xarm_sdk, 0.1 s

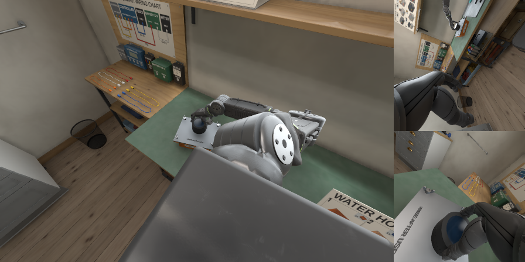R 324 -498 934, 0 3 -100, 100 -8 0, 74, tips 13 -2 105, 20 86 105, 6 82 105, -8 34 49, -18 33 44. L 496 402 1091, 42 3 -91, -9 100 0, 56, tips 13 -5 105, 20 -74 106, 5 -74 106, -8 -34 55, -18 -33 50. Base. Head -60 53. Camera 89 -63 1532, 30 -52 -80, -87 -50 0
right.set_servo_cartesian([324.1, -498.2, 934.3, 179.9, -1.5, 85.2])
right.set_gripper_position(780)
right.move_thumb(13.0, -2.4, 105.0)
right.move_index(20.3, 85.9, 105.4)
right.move_middle(5.7, 82.5, 105.2)
right.move_ring(-8.3, 33.7, 49.1)
right.move_little(-17.7, 32.7, 44.4)
left.set_servo_cartesian([496.4, 401.9, 1090.7, -179.7, 25.1, -174.9])
left.set_gripper_position(592)
left.move_thumb(12.8, -5.1, 104.6)
left.move_index(20.1, -73.7, 105.8)
left.move_middle(5.3, -73.9, 105.6)
left.move_ring(-8.5, -33.7, 55.4)
left.move_little(-18.2, -32.7, 50.4)
base.move(0.0, 0.0, 0.0)
head.move(-59.9, 53.3)

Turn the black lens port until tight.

right.set_servo_cartesian([324.7, -499.1, 933.1, 179.6, -1.1, 71.1])
right.set_gripper_position(624)
right.move_thumb(14.1, 22.6, 105.8)
right.move_index(19.2, 74.1, 108.1)
right.move_middle(5.6, 69.7, 105.0)
right.move_ring(-8.4, 34.3, 48.2)
right.move_little(-17.7, 33.7, 43.7)
left.set_servo_cartesian([496.4, 401.6, 1091.0, -179.7, 25.1, -174.9])
left.set_gripper_position(595)
left.move_thumb(12.8, -5.4, 104.6)
left.move_index(20.1, -73.9, 105.8)
left.move_middle(5.4, -74.1, 105.6)
left.move_ring(-8.5, -33.7, 55.1)
left.move_little(-18.1, -32.7, 50.4)
